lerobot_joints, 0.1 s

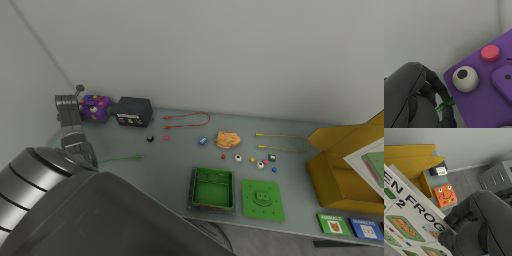R joints 161 67 -114 98 -80 115 -125, 318 -405 572, -20 11 -97, 84 -49 -23, 0, tips 15 41 124, 21 53 125, 3 52 124, -13 50 122, -27 51 108. L joints 11 40 53 54 -9 -61 55, 228 831 35, 19 6 -98, 30 -95 0, 0, tips 16 -36 106, 18 -56 108, 7 -45 62, -10 -43 56, -22 -41 51. Torso joints 378. Base. Head 30 52. Camera 53 39 664, 53 31 -79, 50 -87 0
{"right_j1.pos": 160.8, "right_j2.pos": 67.0, "right_j3.pos": -114.2, "right_j4.pos": 97.9, "right_j5.pos": -79.5, "right_j6.pos": 115.2, "right_j7.pos": -125.5, "right_grip.pos": 0, "right_thumb_x.pos": 15.3, "right_thumb_y.pos": 40.6, "right_thumb_z.pos": 123.7, "right_index_x.pos": 21.0, "right_index_y.pos": 53.3, "right_index_z.pos": 125.1, "right_middle_x.pos": 3.4, "right_middle_y.pos": 51.5, "right_middle_z.pos": 124.0, "right_ring_x.pos": -12.8, "right_ring_y.pos": 49.9, "right_ring_z.pos": 121.8, "right_little_x.pos": -27.5, "right_little_y.pos": 50.9, "right_little_z.pos": 108.4, "left_j1.pos": 11.3, "left_j2.pos": 40.2, "left_j3.pos": 53.1, "left_j4.pos": 53.5, "left_j5.pos": -9.1, "left_j6.pos": -60.9, "left_j7.pos": 55.1, "left_grip.pos": 0, "left_thumb_x.pos": 16.3, "left_thumb_y.pos": -36.5, "left_thumb_z.pos": 105.6, "left_index_x.pos": 18.5, "left_index_y.pos": -56.0, "left_index_z.pos": 108.5, "left_middle_x.pos": 6.7, "left_middle_y.pos": -44.9, "left_middle_z.pos": 62.5, "left_ring_x.pos": -9.9, "left_ring_y.pos": -43.0, "left_ring_z.pos": 56.0, "left_little_x.pos": -21.6, "left_little_y.pos": -41.4, "left_little_z.pos": 51.0, "t1.pos": 378.4, "forward.pos": 0.0, "left.pos": 0.0, "turn_left.pos": 0.0, "pan.pos": 30.0, "tilt.pos": 51.9}

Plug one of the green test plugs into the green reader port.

{"right_j1.pos": 161.0, "right_j2.pos": 67.0, "right_j3.pos": -114.0, "right_j4.pos": 97.9, "right_j5.pos": -79.4, "right_j6.pos": 115.4, "right_j7.pos": -125.5, "right_grip.pos": 0, "right_thumb_x.pos": 16.3, "right_thumb_y.pos": 69.6, "right_thumb_z.pos": 109.7, "right_index_x.pos": 19.3, "right_index_y.pos": 33.5, "right_index_z.pos": 115.2, "right_middle_x.pos": 4.4, "right_middle_y.pos": 42.5, "right_middle_z.pos": 119.0, "right_ring_x.pos": -12.3, "right_ring_y.pos": 47.6, "right_ring_z.pos": 120.7, "right_little_x.pos": -27.5, "right_little_y.pos": 50.9, "right_little_z.pos": 108.4, "left_j1.pos": 11.0, "left_j2.pos": 40.1, "left_j3.pos": 53.3, "left_j4.pos": 53.8, "left_j5.pos": -8.6, "left_j6.pos": -60.9, "left_j7.pos": 54.6, "left_grip.pos": 0, "left_thumb_x.pos": 21.6, "left_thumb_y.pos": -59.5, "left_thumb_z.pos": 89.4, "left_index_x.pos": 24.9, "left_index_y.pos": -32.3, "left_index_z.pos": 89.8, "left_middle_x.pos": 6.7, "left_middle_y.pos": -45.0, "left_middle_z.pos": 63.1, "left_ring_x.pos": -10.1, "left_ring_y.pos": -43.3, "left_ring_z.pos": 55.8, "left_little_x.pos": -21.2, "left_little_y.pos": -41.0, "left_little_z.pos": 51.6, "t1.pos": 378.5, "forward.pos": 0.1, "left.pos": 0.0, "turn_left.pos": 0.0, "pan.pos": 30.1, "tilt.pos": 52.0}
